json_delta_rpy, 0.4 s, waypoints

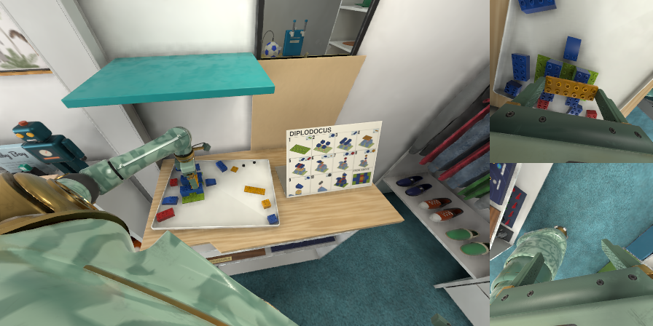R 246 -329 -4, 0 0 -100, 0 -100 0, 110. L 371 453 92, 1 -1 -100, -67 -75 0, 95. Base. Head 31 47. Camera 111 41 647, 58 35 -73, 51 -86 0

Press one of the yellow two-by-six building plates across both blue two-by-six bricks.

{"right": {"position": {"x": 0.0, "y": -0.1, "z": 0.1}}, "left": {"position": {"x": 7.1, "y": 10.8, "z": -16.8}, "rotation": {"roll": 0.3, "pitch": -0.4, "yaw": -4.0}, "grip": 0.77}, "base": {"forward": 0.0, "left": -0.1, "turn_left": 0.0}, "head": {"pan": -0.1, "tilt": 0.0}}
